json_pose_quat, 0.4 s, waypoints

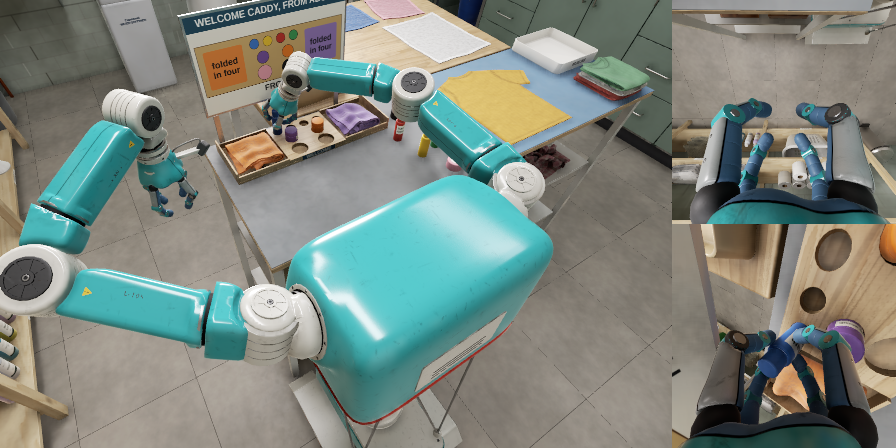R 693 -40 67, 45 16 -88, -79 52 -31, 28, tips 0 -21 123, 23 0 123, 0 21 123, -19 0 124. L 421 317 158, -1 -1 -100, -72 -70 1, 40, tips 0 27 123, 27 0 123, 0 -27 123, -27 0 123. Base. Camera -200 326 747, 52 -35 -78, -53 -85 2
{"right": {"position": [0.693, -0.040, 0.067], "rotation": [0.241, -0.485, 0.839, -0.046], "gripper": 0.028, "thumb": [0.000, -0.021, 0.123], "index": [0.023, 0.000, 0.123], "middle": [0.000, 0.021, 0.123], "ring": [-0.019, 0.000, 0.124]}, "left": {"position": [0.421, 0.317, 0.158], "rotation": [0.006, 0.921, -0.389, -0.002], "gripper": 0.040, "thumb": [0.000, 0.027, 0.123], "index": [0.027, 0.000, 0.123], "middle": [0.000, -0.027, 0.123], "ring": [-0.027, 0.000, 0.123]}, "base": [0.000, 0.000, 0.000]}

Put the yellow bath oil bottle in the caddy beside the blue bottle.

{"right": {"position": [0.682, -0.057, 0.107], "gripper": 0.052, "thumb": [0.000, -0.033, 0.123], "index": [0.033, 0.000, 0.123], "middle": [0.000, 0.033, 0.123], "ring": [-0.033, 0.000, 0.124]}, "left": {"position": [0.421, 0.316, 0.158], "rotation": [0.008, 0.921, -0.389, -0.001]}}
